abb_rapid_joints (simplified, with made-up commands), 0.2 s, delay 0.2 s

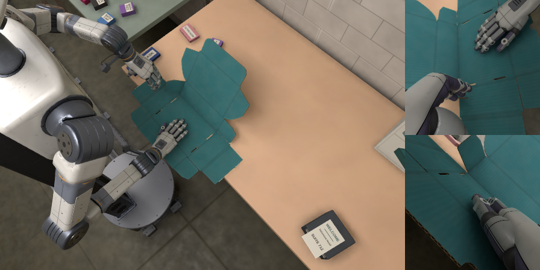R joints -44 5 -10 109 22 -8 -28, 274 -129 757, 33 10 -94, 90 28 35, 28, tips 56 104 74, 27 141 98, 4 152 103, -18 143 99, -40 123 86. L joints 30 42 -63 128 44 -77 5, 334 85 920, -9 22 -97, -39 89 24, 96, tips 16 12 123, 21 -106 124, 4 -107 125, -12 -107 122, -29 -105 102. Torso joints 816. Camera 140 -618 1933, 20 33 -92, 75 -66 -7
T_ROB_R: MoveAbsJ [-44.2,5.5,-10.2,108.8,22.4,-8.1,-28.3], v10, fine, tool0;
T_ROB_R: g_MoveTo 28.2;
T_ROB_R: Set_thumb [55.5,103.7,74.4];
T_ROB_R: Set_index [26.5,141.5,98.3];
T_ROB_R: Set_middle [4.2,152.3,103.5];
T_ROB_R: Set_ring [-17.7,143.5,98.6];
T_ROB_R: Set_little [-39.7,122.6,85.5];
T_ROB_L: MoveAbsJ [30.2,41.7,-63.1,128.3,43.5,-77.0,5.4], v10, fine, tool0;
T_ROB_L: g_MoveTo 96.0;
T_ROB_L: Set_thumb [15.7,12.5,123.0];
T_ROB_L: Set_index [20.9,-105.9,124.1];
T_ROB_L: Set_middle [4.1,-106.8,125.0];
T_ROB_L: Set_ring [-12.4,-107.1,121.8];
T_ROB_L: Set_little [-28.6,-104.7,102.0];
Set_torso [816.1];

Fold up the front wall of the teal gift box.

T_ROB_R: MoveAbsJ [-48.2,4.5,-7.8,119.6,20.3,-19.1,-27.6], v300, fine, tool0;
T_ROB_R: g_MoveTo 19.5;
T_ROB_R: Set_thumb [55.4,103.7,75.3];
T_ROB_R: Set_index [26.5,142.0,98.5];
T_ROB_R: Set_middle [3.7,136.0,117.4];
T_ROB_R: Set_ring [-17.6,144.3,98.9];
T_ROB_R: Set_little [-39.7,122.1,85.2];
T_ROB_L: Set_thumb [15.3,12.5,123.0];
T_ROB_L: Set_index [21.1,-106.2,124.2];
T_ROB_L: Set_middle [4.0,-107.1,125.3];
T_ROB_L: Set_ring [-12.5,-107.2,121.3];
T_ROB_L: Set_little [-28.3,-105.1,101.9];
